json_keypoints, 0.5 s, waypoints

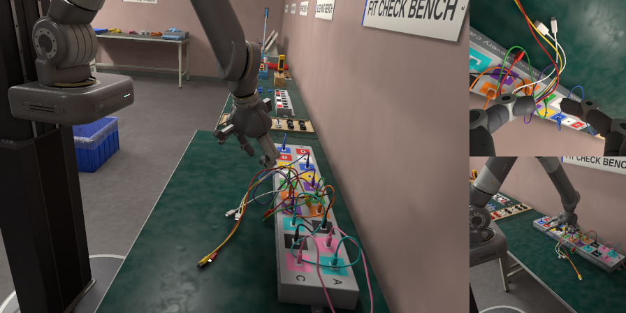R 568 36 919, 17 35 -92, -76 64 11, 32, tips 0 -29 158, 30 124 157, 0 27 160, -30 125 157. Base. Camera 688 -799 1280, -20 90 -39, 97 24 6
{"arm": {"points": [547.9, -5.5, 1029.8, 587.9, 19.6, 916.4, 548.2, 53.3, 922.0], "thumb": [0.0, -28.7, 157.8], "index": [30.3, 124.4, 156.7], "middle": [0.0, 27.0, 160.1], "ring": [-30.3, 124.5, 156.7]}, "base": [0.0, 0.0, 0.000]}

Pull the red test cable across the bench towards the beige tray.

{"arm": {"points": [520.5, 33.3, 984.9, 566.8, 44.6, 871.6, 537.3, 87.9, 876.1], "thumb": [0.0, -28.6, 157.9], "index": [30.3, 124.4, 156.6], "middle": [0.0, 27.2, 160.3], "ring": [-30.3, 124.3, 156.6]}, "base": [-0.1, 0.0, 0.000]}
